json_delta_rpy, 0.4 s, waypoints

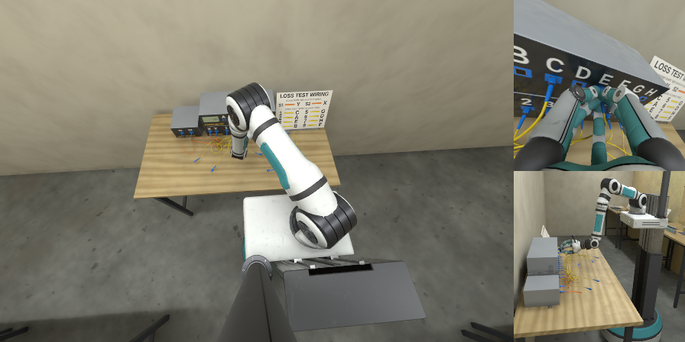R 684 176 154, 94 -25 -23, -33 -83 -45, 10, tips 0 -12 148, 6 0 143, 8 10 149, -9 11 150, -6 -1 143. Base. Camera 1 184 950, 41 -3 -91, -8 -100 0

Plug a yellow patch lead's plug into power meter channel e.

{"arm": {"position": {"x": 9.1, "y": 0.6, "z": 0.8}, "rotation": {"roll": 0.1, "pitch": -0.2, "yaw": 0.2}, "grip": 0.00, "thumb": {"thumb_x": 0.0, "thumb_y": 3.8, "thumb_z": -1.8}, "index": {"index_x": -8.8, "index_y": 1.7, "index_z": -5.3}, "middle": {"middle_x": -5.3, "middle_y": -6.7, "middle_z": -3.6}, "ring": {"ring_x": 4.9, "ring_y": -5.2, "ring_z": -2.9}, "little": {"little_x": 8.9, "little_y": 1.6, "little_z": -4.9}}, "base": {"forward": 0.1, "left": 0.2, "turn_left": 0.0}}
